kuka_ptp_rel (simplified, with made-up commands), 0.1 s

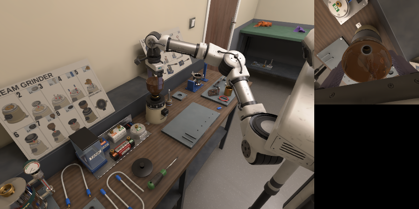R joints 49 118 -88 74 -62 100 137, 799 -83 229, -1 1 -100, 94 -34 -1, 95. Torso joints 580. Base. Camera 262 518 697, 52 -60 -61, -76 -65 -2

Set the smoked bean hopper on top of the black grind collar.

GRIP(110.0)
